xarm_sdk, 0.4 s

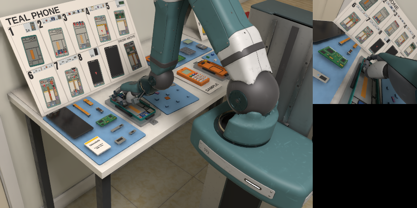R 62 -437 815, 0 -14 -99, -3 -99 14, 0, tips 33 78 95, 29 113 119, 5 40 64. Base. Camera 662 290 1507, -58 -57 -58, -73 68 7
arm.set_servo_cartesian([62.0, -437.2, 814.7, 172.2, 0.0, -1.7])
arm.set_gripper_position(0)
arm.move_thumb(32.5, 78.0, 94.5)
arm.move_index(29.0, 113.2, 119.4)
arm.move_middle(5.4, 40.1, 63.8)
base.move(0.0, 0.0, 0.0)

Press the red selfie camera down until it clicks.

arm.set_servo_cartesian([61.3, -433.8, 797.0, 172.9, 0.0, -1.7])
arm.move_thumb(33.0, 78.1, 94.5)
arm.move_index(29.0, 111.1, 120.9)
arm.move_middle(5.3, 39.7, 63.9)
